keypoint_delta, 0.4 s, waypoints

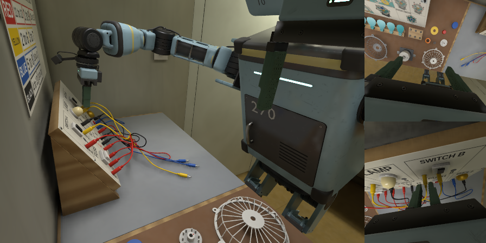R -321 237 642, -11 99 -9, -52 2 85, 17. L 147 71 194, 0 100 0, -48 0 88, 110. Base. Camera 441, 3 41 91, 100 -7 0

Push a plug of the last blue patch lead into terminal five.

R563443514518497479480497469 L500500500 B500500500
